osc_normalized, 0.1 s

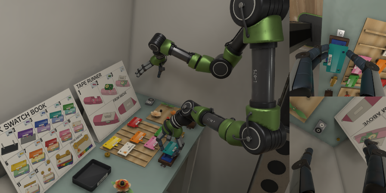R 617 -268 1032, 43 -4 -90, 53 82 22, 126, tips 0 -75 146, 12 74 147, -12 74 147. L 306 118 883, 0 0 -100, 99 11 0, 42, tips 0 29 145, 12 -28 146, -12 -31 146. Base. Camera -7 1119 1675, 37 -81 -46, -88 -46 9

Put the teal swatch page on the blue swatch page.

[0.000, 0.000, 0.000, 0.000, 0.000, 0.000, -1.00, 0.000, 0.000, 0.000, 0.000, 0.000, 0.000, 0.000, 0.000, 0.000, 0.006, 0.000, 0.000, 0.000, 0.002, -0.014, 0.57, 0.000, 0.000, 0.000, 0.000, 0.000, 0.000, 0.000, 0.000, 0.000, 0.000, 0.000, 0.000]
